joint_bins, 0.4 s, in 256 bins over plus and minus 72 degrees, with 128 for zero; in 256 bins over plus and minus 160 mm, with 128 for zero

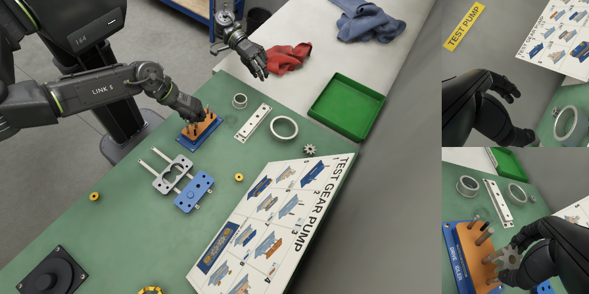R joints 98 32 -107 111 60 -51 58, 511 -17 117, 0 0 -100, 83 55 0, 27, tips 13 18 104, 20 57 105, 6 57 105, -8 36 47, -19 35 42. L joints 85 65 -103 117 -11 -38 81, 600 219 166, 69 1 -72, -65 43 -62, 48, tips 12 -9 104, 20 -70 105, 5 -70 105, -8 -34 55, -18 -33 50. Torso joints 727. Base. Camera 807 -302 690, -25 40 -88, 80 60 4

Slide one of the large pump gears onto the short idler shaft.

125 125 128 126 125 129 129 38 128 128 128 128 128 128 128 128 128 128 128 128 128 128 128 128 128 128 128 128 128 128 152 128 128 128 128 128 128 128 128 128 128 128 128 128 128 128 128 128 128 128
